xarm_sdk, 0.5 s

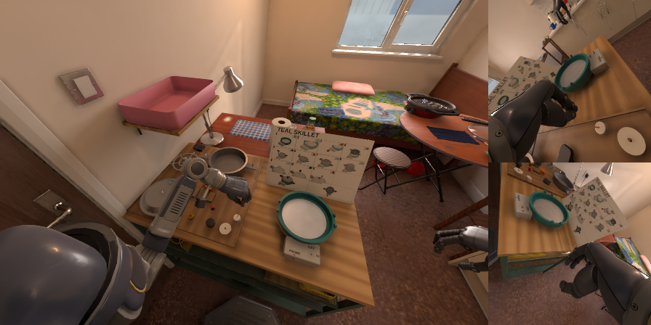R 413 -476 183, 0 0 -100, 65 76 0, 34, tips 15 23 124, 24 71 125, 6 72 125, -10 41 66, -21 39 60. L 440 134 126, 12 -15 -98, -24 95 -17, 0, tips 14 -40 124, 23 -48 125, 7 -50 125, -10 -41 61, -22 -40 55. Base. Camera 111 23 676, 69 21 -69, 30 -96 0
right.set_servo_cartesian([413.2, -476.1, 183.0, -179.9, -0.1, 139.4])
right.set_gripper_position(300)
right.move_thumb(15.1, 22.5, 124.5)
right.move_index(23.7, 71.3, 125.3)
right.move_middle(6.4, 71.5, 125.4)
right.move_ring(-9.7, 40.7, 66.1)
right.move_little(-20.8, 39.1, 59.8)
left.set_servo_cartesian([440.1, 133.5, 126.1, -170.1, 4.2, -164.9])
left.set_gripper_position(0)
left.move_thumb(14.1, -40.2, 124.5)
left.move_index(23.2, -48.0, 124.9)
left.move_middle(6.6, -50.5, 124.7)
left.move_ring(-10.3, -41.0, 61.3)
left.move_little(-21.9, -40.4, 54.9)
base.move(0.0, 0.0, 0.0)

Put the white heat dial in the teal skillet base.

right.set_servo_cartesian([413.4, -476.0, 182.8, -179.9, -0.1, 139.4])
right.move_thumb(15.1, 22.4, 124.5)
right.move_index(23.8, 71.0, 125.5)
right.move_middle(6.3, 71.7, 125.4)
right.move_ring(-9.7, 40.8, 65.7)
right.move_little(-20.5, 39.0, 59.9)
left.set_servo_cartesian([425.4, 150.3, 101.8, -173.5, 0.6, -163.4])
left.move_thumb(14.7, -44.7, 123.1)
left.move_index(23.9, -48.9, 124.8)
left.move_middle(5.9, -49.2, 123.6)
left.move_ring(-10.3, -41.0, 60.3)
left.move_little(-21.5, -40.4, 54.7)
